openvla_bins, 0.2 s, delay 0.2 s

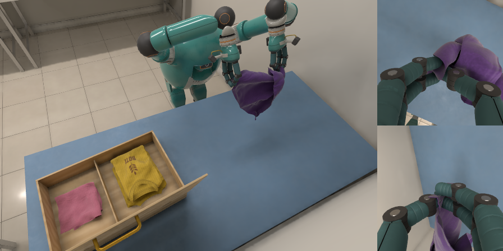R 177 -165 845, 23 86 45, -35 -36 87, 0, tips 0 -1 142, 12 2 143, -12 6 146. L 377 -237 909, 27 78 56, -68 57 -46, 0, tips 0 5 143, 12 -5 145, -12 -7 144. Base. Camera 1030, 5 -57 -82

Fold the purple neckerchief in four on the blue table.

128 126 126 127 126 129 0 128 128 128 128 128 128 128 128 128 123 134 133 135 114 124 0 128 128 128 128 128 128 128 128 128 128 128 128
